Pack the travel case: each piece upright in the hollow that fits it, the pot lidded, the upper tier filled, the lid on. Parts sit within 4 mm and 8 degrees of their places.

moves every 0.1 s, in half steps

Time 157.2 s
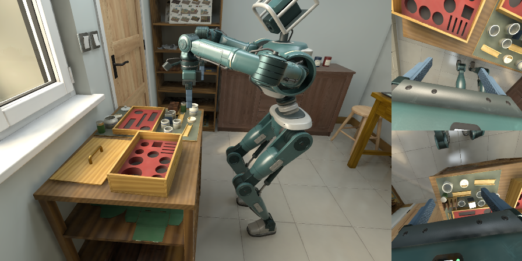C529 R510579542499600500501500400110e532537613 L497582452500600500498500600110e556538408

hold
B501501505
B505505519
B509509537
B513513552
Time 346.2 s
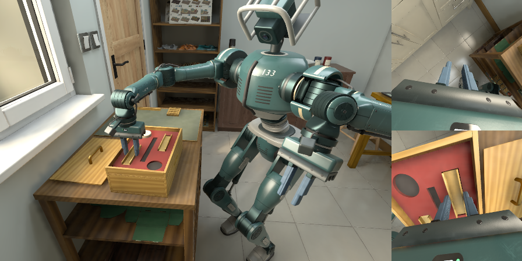C529 R443619417499600500401499512031e469565487 L556594337472594480443500582026e645559349

R500500500500500500510
R500500500500500500505
hold
hold
hold
hold
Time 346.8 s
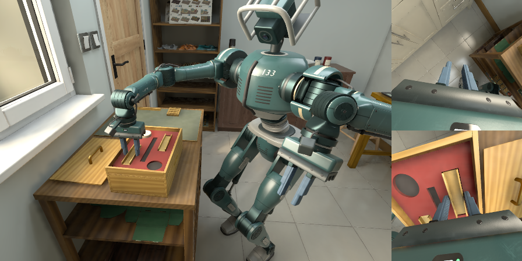C529 R443619417499600500401499512036e469565487 L556594338472594480443500582026e645559349

R500490500
R500472500
R494462513500502500500
R484464533500504500500
R474470558498510501505
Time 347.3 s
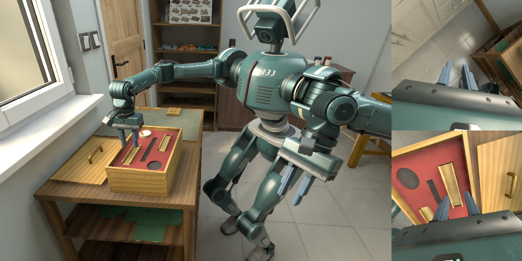C529 R440612422499600500401499515036e468561490 L556594337472594480443500582026e645559349

R464474578496520501500
R462476585494528500505
R464480578494534500500
R468486571496536501500
R470488564496536501500
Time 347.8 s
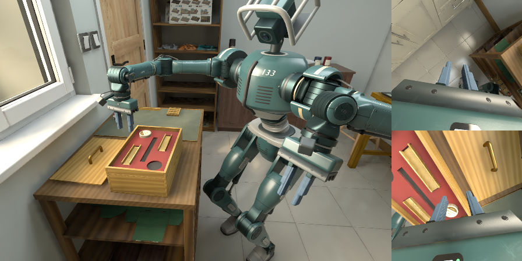C529 R431606443497600495410499543044e465560511 L556594337472594480443500582026e645559349

R471490561494536502506
R471490561495536504500
R471490561495536504500
R470490559495536504500
R471492561495536504506
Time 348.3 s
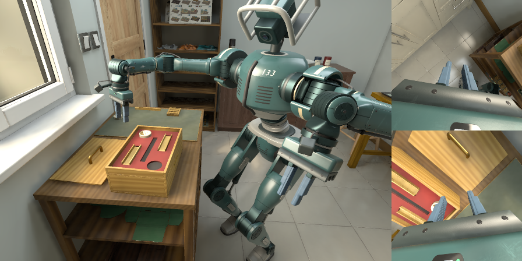C529 R423603460491599492430500571055e466559527 L556594337472594480443500582026e645559349

R471492561495538504500
R471492563498538505500
R471492563498536505500
R469492562498536505505
R469494562498536505500
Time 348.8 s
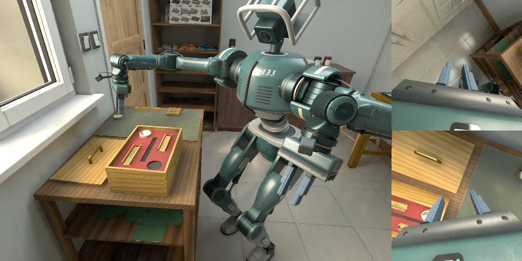C529 R415601477484598493459500591061e469559538 L556594338472594480443500582026e645559349

R470494564498536507500
R470494564498536507500
R470494564498536507500
R470494564500536506500
R470494566500536506500
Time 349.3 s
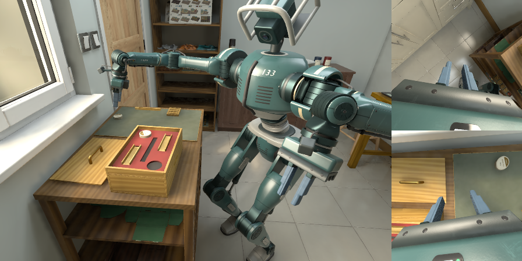C529 R406600495476597498493500600061e473559546 L556594338472594480443500582026e645559349

R472494565500536506500
R470494566500536506500
R470496564500536506500
R470496566502538506500e507490508
R472496565502538506500
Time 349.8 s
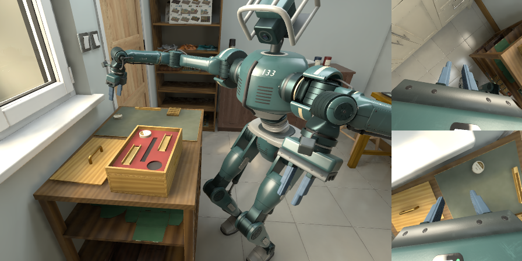C529 R398598513472596508528500596061e475558551 L556594338472594480443500582026e645559349

R470496570503536508500
R465498580505536507500
R461500588504532505500
R461504588502524506500
R465510576501516504500
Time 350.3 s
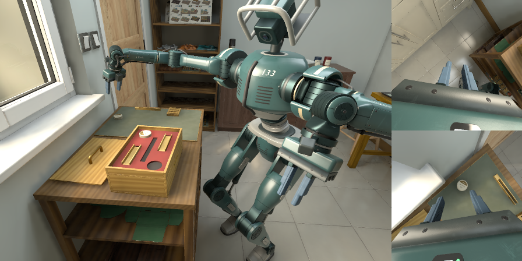C529 R389599536471594518554501584061e475558551 L556594337472594480443500582026e645559349

R476514553501508502500
R487512528
R495506510
hold
hold
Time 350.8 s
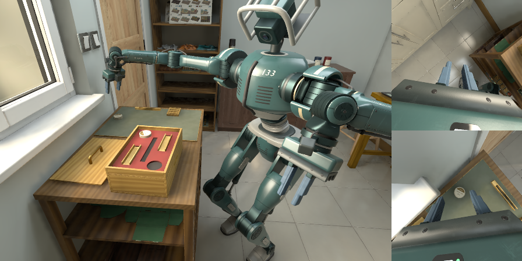C529 R386601542471594519556501583061e475559550 L556594337472594480443500582026e645559349

hold
R502516499
R501534497502500499500
R501548497
R501554497
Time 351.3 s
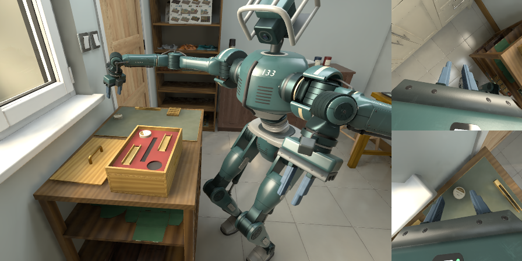C529 R387609541471594520556500583061e475561550 L556594337472594480443500582026e645559349

R500556500
R500556500
R500556500
R500554500
R502554499
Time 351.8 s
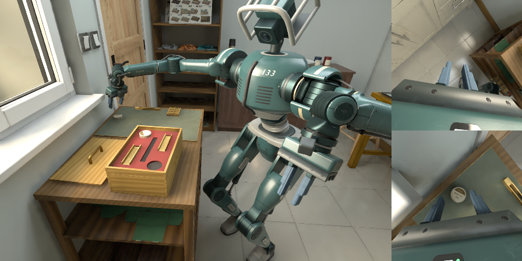C529 R386624541471594520556500583061e475566550 L556594338472594480443500582026e645559349

R502554499
R501556502
R500554500
R500544500
R500532500
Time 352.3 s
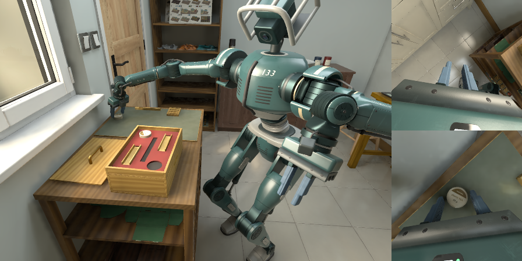C529 R387638541471594520556500583061e474571547 L556594337472594480443500582026e645559349

R500516500
R500504500
R500500500
R500500500500500500481
hold
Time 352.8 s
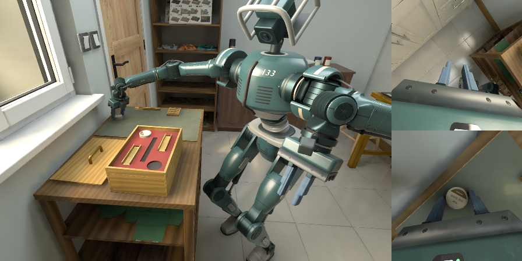C529 R387639541471594520556500583052e474572547 L556594338472594480443500582026e645559349

hold
hold
R500496500
R501480497
R506460494
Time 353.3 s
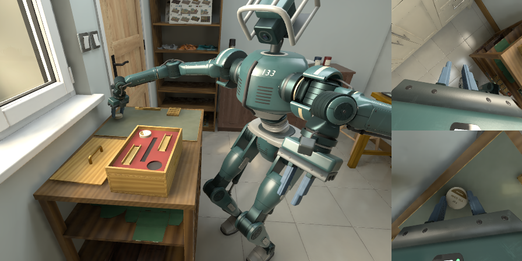C529 R387636541471594520556500583048e474571547 L556594338472594480443501582026e645559349

R524444477500500500490
R541438460
R543450453
R535468456499498498500
R529476456e502486506
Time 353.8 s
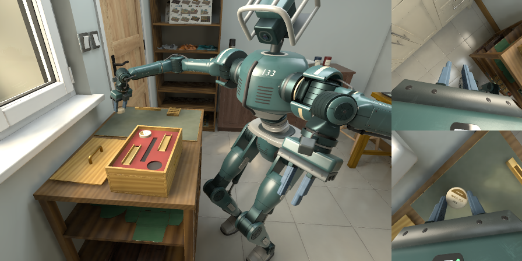C529 R396624530471594519555500584048e478566555 L556594337472594480443500582026e645559349

R528476454500498500500
R537472436500496500500
R547470418499494498500
R551470405499492498500
R551472404500492500500
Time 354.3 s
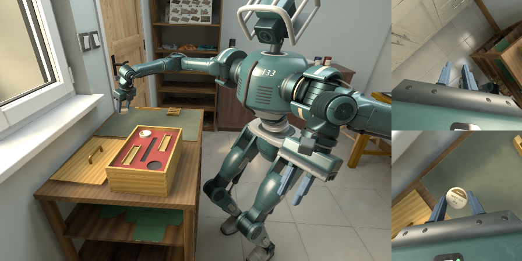C529 R408616509470594518550500586048e477563554 L556594337472594480443501582026e645559349

R551478404500492500500
R551480405499494498500
R553482403499494498500e476490457
R553484403500492500500
R551486405500492500500
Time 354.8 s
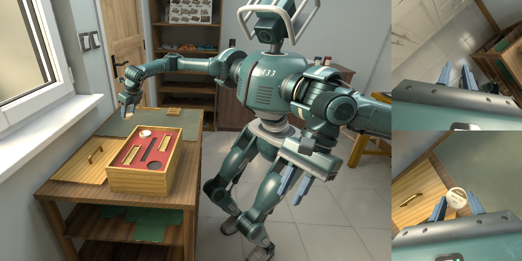C529 R422610482468594516544500590048e472562544 L556594337472594480443501582026e645559349

R553488405499492498500
R553488403499492498500
R553490403500492500500
R553492403500492500500
R553492403498494501500
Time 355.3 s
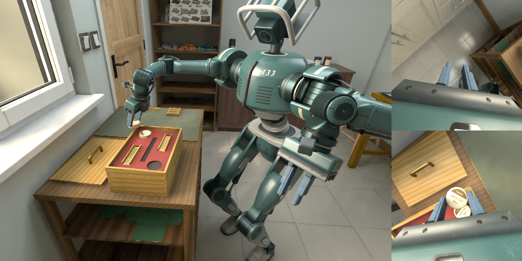C529 R437608456468594513538500593048e466562525 L556594338472594480443501582026e644559349

R550494402498494501500
R551496404500492500500
R553498403500492500500e502490410
R553498403498492501500e508494410
R553500403498492501500e514496408
